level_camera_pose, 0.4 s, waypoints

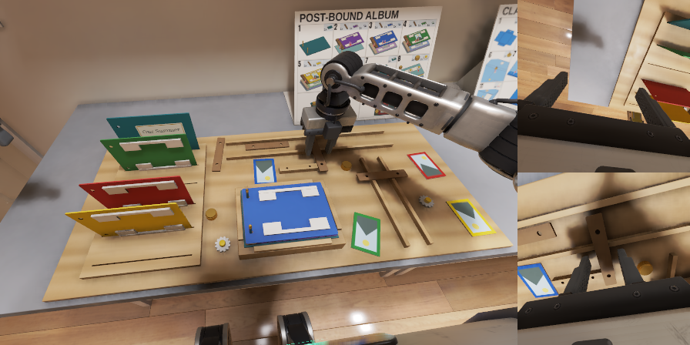R 158 421 409, 0 100 0, 99 0 12, 44. L -480 249 262, 0 100 0, 99 0 11, 110. Base. Head -7 52. Camera 463, 0 79 62, 100 0 0
R539605352500600500599500512044 L380562316500600500599500511110 B500500500 E500500

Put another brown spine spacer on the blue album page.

R539607352500600500599500511044 L380562316502600501599498511110
